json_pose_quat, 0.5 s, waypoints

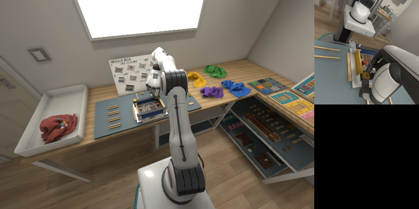R 616 -88 82, -1 0 -100, -84 55 1, 11, tips 24 44 155, 25 88 157, 9 64 90, -14 61 80, -31 60 72. Base. Camera 17 128 669, 64 -23 -74, -34 -94 0
{"arm": {"position": [0.616, -0.088, 0.082], "rotation": [0.003, 0.476, -0.879, -0.002], "gripper": 0.011, "thumb": [0.024, 0.044, 0.155], "index": [0.025, 0.088, 0.157], "middle": [0.009, 0.064, 0.090], "ring": [-0.014, 0.061, 0.080], "little": [-0.031, 0.060, 0.072]}, "base": [0.000, 0.000, 0.000]}

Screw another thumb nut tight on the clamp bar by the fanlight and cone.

{"arm": {"position": [0.611, -0.090, 0.084], "rotation": [0.000, 0.839, -0.544, -0.002], "gripper": 0.016, "thumb": [0.024, 0.040, 0.155], "index": [0.024, 0.093, 0.157], "middle": [0.009, 0.062, 0.102], "ring": [-0.014, 0.058, 0.089], "little": [-0.030, 0.057, 0.080]}}
